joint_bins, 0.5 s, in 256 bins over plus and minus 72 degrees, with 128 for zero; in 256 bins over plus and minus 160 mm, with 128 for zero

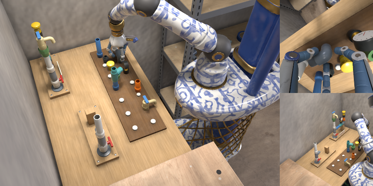R joints 28 53 -38 97 43 47 -115, 344 -400 57, 0 1 -100, 88 48 1, 45, tips 0 -30 146, 27 15 146, -27 15 146. Torso joints 554. Base. Camera 681 648 1091, -25 -58 -78, -91 40 0

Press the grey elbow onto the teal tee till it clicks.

130 131 131 127 130 125 127 77 128 130 128 126 127 128 130 127 128 128 128 128 128
